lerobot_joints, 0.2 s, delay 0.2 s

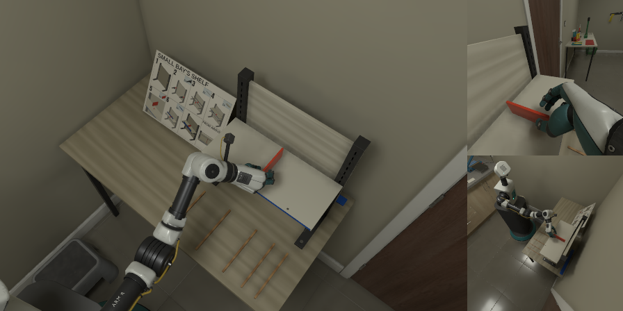R joints 72 4 54 -43 -83 99, 727 -397 327, 66 -16 -73, -16 -99 7, 25, tips 15 27 125, 24 67 125, 6 66 126, -10 40 65, -21 38 58. Torso joints 278. Base. Camera 137 -535 1410, 48 20 -86, 40 -91 2
{"j1.pos": 72.4, "j2.pos": 3.8, "j3.pos": 54.2, "j4.pos": -43.1, "j5.pos": -83.1, "j6.pos": 99.4, "grip.pos": 26, "thumb_x.pos": 15.4, "thumb_y.pos": 26.7, "thumb_z.pos": 124.7, "index_x.pos": 23.6, "index_y.pos": 66.6, "index_z.pos": 125.3, "middle_x.pos": 6.1, "middle_y.pos": 65.9, "middle_z.pos": 125.6, "ring_x.pos": -10.1, "ring_y.pos": 40.1, "ring_z.pos": 64.5, "little_x.pos": -21.4, "little_y.pos": 38.1, "little_z.pos": 58.3, "t1.pos": 277.7, "forward.pos": 0.0, "left.pos": 0.0, "turn_left.pos": 0.0}

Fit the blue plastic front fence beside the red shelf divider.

{"j1.pos": 61.2, "j2.pos": 3.2, "j3.pos": 79.1, "j4.pos": -40.7, "j5.pos": -87.1, "j6.pos": 84.8, "grip.pos": 26, "thumb_x.pos": 15.6, "thumb_y.pos": 26.4, "thumb_z.pos": 124.8, "index_x.pos": 23.5, "index_y.pos": 67.0, "index_z.pos": 125.5, "middle_x.pos": 6.1, "middle_y.pos": 65.8, "middle_z.pos": 125.6, "ring_x.pos": -10.2, "ring_y.pos": 40.1, "ring_z.pos": 65.4, "little_x.pos": -21.5, "little_y.pos": 39.2, "little_z.pos": 59.5, "t1.pos": 277.7, "forward.pos": 0.0, "left.pos": 0.0, "turn_left.pos": 0.0}
